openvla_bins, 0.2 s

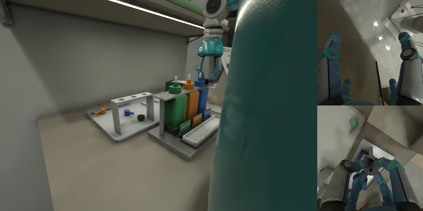R 176 -101 473, -2 94 35, 50 31 -81, 21, tips 0 -16 123, 18 0 123, 0 18 123, -16 0 123. L -445 50 -293, 0 94 35, 51 -30 81, 126, tips 0 73 123, 73 0 123, 0 -73 123, -73 0 123. Base. Head -60 20. Camera 222, 0 -94 -35

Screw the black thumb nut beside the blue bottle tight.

128 127 127 128 124 128 15 128 122 131 140 128 134 128 139 134 117 128 133 128 128 128 128 128 128 255 128 128 128 128 128 128 128 128 128 128 128 128 128 128 128 128 128
